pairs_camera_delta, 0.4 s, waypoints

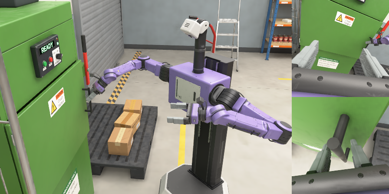R -379 4 1835, -71 70 12, -27 -42 87, 46. L 118 72 1284, -97 -3 25, 22 -57 79, 94. Camera 1710, -1 -90 -44

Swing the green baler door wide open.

R: position x=+0 y=+1 z=+0 rotation rx=+0.2 ry=+0.3 rz=+0.6 grip=-40 | L: position x=+0 y=+0 z=+0
